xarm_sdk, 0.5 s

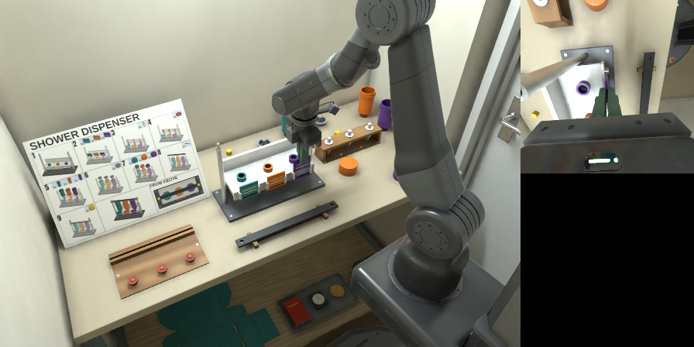R 492 33 127, 0 0 -100, -99 11 0, 3. Base. Camera -230 614 907, 63 -39 -67, -54 -84 -3
arm.set_servo_cartesian([491.6, 32.9, 127.5, 179.7, -0.1, -96.5])
arm.set_gripper_position(22)
base.move(0.0, 0.0, 0.0)

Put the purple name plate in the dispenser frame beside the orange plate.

arm.set_servo_cartesian([493.0, 32.7, 122.5, 179.8, -0.1, -96.5])
arm.set_gripper_position(0)
base.move(-0.1, -0.2, 0.0)
